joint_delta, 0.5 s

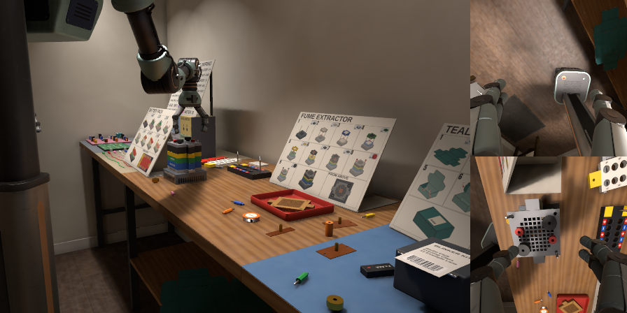R joints 33 2 72 2 -104 50, 586 -252 201, 1 0 -100, 63 -78 0, 95, tips 0 -56 145, 12 56 146, -12 56 146. L joints -5 24 123 27 -115 104, 367 309 221, 0 0 -100, 0 -100 0, 126, tips 0 75 145, 12 -74 147, -12 -74 147. Torso joints 892. Base. Camera -797 -615 350, 97 13 -18, 14 -99 0

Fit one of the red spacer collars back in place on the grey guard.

R502507495506502497469t500511500i500478500m500478500 L500499500499499500500 B500500500
